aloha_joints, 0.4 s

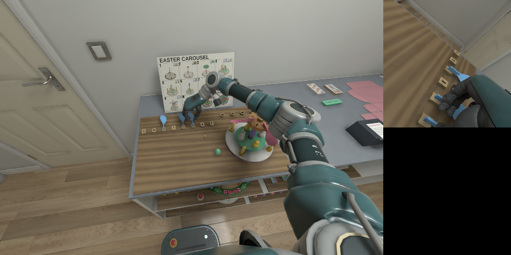R joints 71 33 -78 64 109 -67 -69, 615 -92 75, 0 0 -100, 0 100 0, 16, tips 15 31 125, 24 62 125, 6 63 126, -10 40 66, -22 39 60. Torso joints 753. Base. Camera 129 -15 618, 61 -9 -79, -15 -99 0
[1.236, 0.578, -1.363, 1.111, 1.911, -1.178, -1.206, 0.17, 0.015, 0.031, 0.125, 0.024, 0.062, 0.125, 0.006, 0.063, 0.126, -0.010, 0.040, 0.066, -0.022, 0.039, 0.060, 0.753, 0.000, 0.000, 0.000]

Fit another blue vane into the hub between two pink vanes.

[1.196, 0.549, -1.361, 1.058, 1.898, -1.164, -1.255, 0.17, 0.015, 0.032, 0.125, 0.023, 0.062, 0.125, 0.006, 0.063, 0.126, -0.010, 0.040, 0.066, -0.021, 0.039, 0.059, 0.753, 0.000, 0.000, 0.000]
